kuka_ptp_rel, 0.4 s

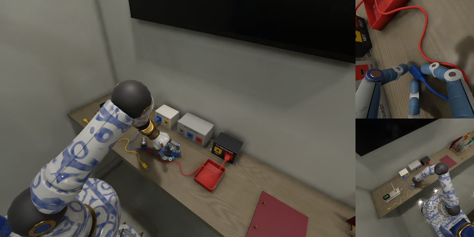R joints 16 50 38 114 88 -63 145, 541 -29 20, 30 -54 -78, -39 68 -62, 27, tips 0 -22 147, 19 10 146, -19 10 146. Torso joints 494. Base. Camera 127 -352 705, 61 45 -65, 62 -79 2

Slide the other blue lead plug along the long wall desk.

PTP_REL {A1 -0.09, A2 0.49, A3 -0.30, A4 -0.38, A5 -0.32, A6 0.13, A7 0.03}
GRIP(21.8)
SET_thumb({thumb_x 0.0, thumb_y 4.4, thumb_z -0.1})
SET_index({index_x -2.3, index_y -1.6, index_z -0.6})
SET_middle({middle_x 3.3, middle_y -1.7, middle_z -0.1})
